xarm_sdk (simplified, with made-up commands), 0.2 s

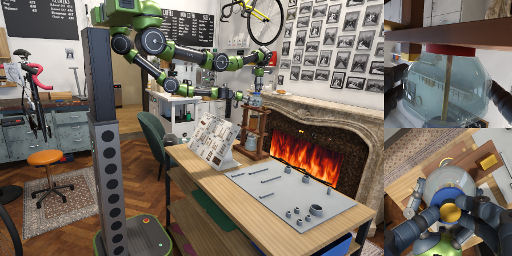R 834 -218 463, 2 0 -100, -53 -85 -1, 17, tips 0 -17 144, 12 16 146, -12 18 146. L 832 -218 383, 65 -73 -21, 74 67 0, 80, tips 0 48 145, 12 -49 146, -12 -48 146. Base. Camera -317 -1229 657, 51 80 -31, 85 -53 2
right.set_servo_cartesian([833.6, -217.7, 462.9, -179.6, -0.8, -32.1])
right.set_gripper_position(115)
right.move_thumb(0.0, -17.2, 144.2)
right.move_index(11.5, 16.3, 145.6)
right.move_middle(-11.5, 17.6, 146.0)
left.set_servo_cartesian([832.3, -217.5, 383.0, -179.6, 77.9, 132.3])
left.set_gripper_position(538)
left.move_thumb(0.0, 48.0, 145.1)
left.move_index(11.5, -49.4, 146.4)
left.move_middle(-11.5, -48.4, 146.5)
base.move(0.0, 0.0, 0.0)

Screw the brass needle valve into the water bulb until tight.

right.set_servo_cartesian([833.3, -216.9, 463.5, -179.2, -0.9, -31.6])
right.set_gripper_position(6)
right.move_thumb(0.0, -1.6, 137.5)
right.move_index(11.5, 3.4, 140.9)
right.move_middle(-11.5, 3.1, 141.2)
left.set_servo_cartesian([832.1, -216.8, 383.0, -179.5, 77.9, 132.3])
left.set_gripper_position(439)
left.move_thumb(0.0, 26.6, 143.1)
left.move_index(11.5, -29.7, 145.3)
left.move_middle(-11.5, -29.7, 145.4)
